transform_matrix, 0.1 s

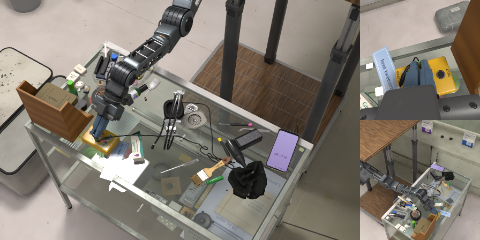R 246 895 68, 5 74 -67, 100 -8 -1, 7. Camera -490 1466 1495, 31 -45 -84, -84 -54 -2
matrix: 0.060 0.997 0.054 0.246 0.671 -0.081 0.737 0.895 0.739 -0.008 -0.673 0.068; gripper: 0.007

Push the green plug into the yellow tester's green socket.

matrix: 0.055 0.997 0.059 0.246 0.620 -0.080 0.781 0.893 0.783 -0.007 -0.622 0.066; gripper: 0.000
